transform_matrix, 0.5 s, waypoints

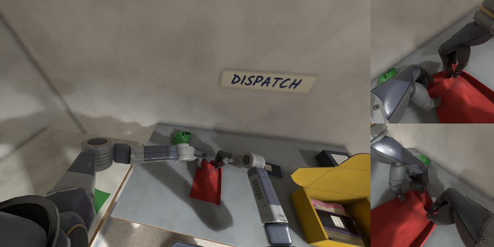R 534 -86 16, -12 31 -95, 93 37 0, 0, tips 15 37 125, 16 52 126, 6 45 62, -10 43 56, -22 42 51. L 531 -9 26, -7 -24 -97, -96 27 0, 28, tips 15 -17 124, 15 -77 126, 7 -43 75, -10 -40 66, -21 -40 59. Base. Head 10 42. Camera 116 15 685, 73 13 -67, 17 -98 0
right matrix: -0.349 0.930 -0.116 0.534 0.878 0.368 0.305 -0.086 0.327 0.004 -0.945 0.016; gripper: 0.000; thumb: 0.015 0.037 0.125; index: 0.016 0.052 0.126; middle: 0.006 0.045 0.062; ring: -0.010 0.043 0.056; little: -0.022 0.042 0.051
left matrix: -0.257 -0.964 -0.069 0.531 -0.934 0.266 -0.240 -0.009 0.249 0.002 -0.968 0.026; gripper: 0.028; thumb: 0.015 -0.017 0.124; index: 0.015 -0.077 0.126; middle: 0.007 -0.043 0.075; ring: -0.010 -0.040 0.066; little: -0.021 -0.040 0.059
base: 0.000 0.000 0.000
head: 0.175 0.735

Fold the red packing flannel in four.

right matrix: -0.349 0.930 -0.118 0.533 0.878 0.368 0.305 -0.086 0.327 0.003 -0.945 0.014; thumb: 0.016 0.051 0.121; index: 0.019 0.039 0.121; middle: 0.006 0.045 0.063; ring: -0.011 0.043 0.055; little: -0.021 0.041 0.052
left matrix: -0.257 -0.964 -0.069 0.541 -0.933 0.266 -0.240 -0.015 0.250 0.002 -0.968 0.027; middle: 0.007 -0.043 0.074
